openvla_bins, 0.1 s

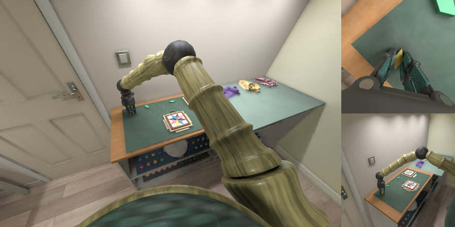R -307 -12 902, 0 73 68, 87 34 -36, 21. Base. Camera 642, 0 -73 -68

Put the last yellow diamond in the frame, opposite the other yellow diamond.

128 124 125 128 128 128 36 128 128 128
